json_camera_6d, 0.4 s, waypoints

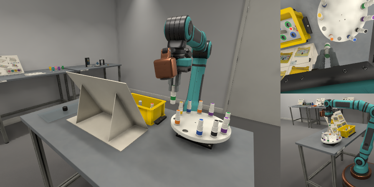R 138 -21 583, 0 95 31, 80 18 -57, 15. Camera 386, 0 -95 -31
{"arm": {"position": [0.138, -0.021, 0.583], "rotation": [0.600, -0.246, 0.761, 0.800, 0.180, -0.573], "gripper": 0.015}}

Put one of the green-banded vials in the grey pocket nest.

{"arm": {"position": [0.030, -0.029, 0.715], "rotation": [0.600, -0.248, 0.761, 0.800, 0.187, -0.570], "gripper": 0.000}}
